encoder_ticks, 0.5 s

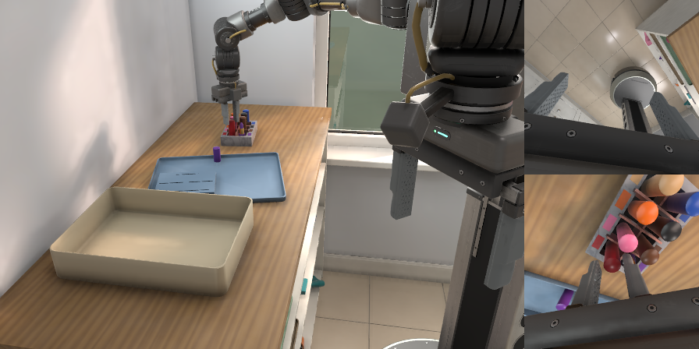R joints 83 82 -114 62 -62 13 -30, 323 -760 947, 0 0 -100, -97 -23 0, 30. L joints 132 35 -134 83 -78 35 128, 563 393 1259, 0 0 -100, 0 -100 0, 110. Torso joints 865. Base. Camera 868 658 1519, -37 -81 -46, -90 43 -3
2998,2986,753,2757,1340,2194,1708,30,3552,2445,524,2990,1158,2449,3508,110,865,0,0,2048

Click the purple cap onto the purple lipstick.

3071,2976,822,2864,1217,2111,1797,30,3551,2443,523,2988,1158,2450,3507,110,865,0,0,2048
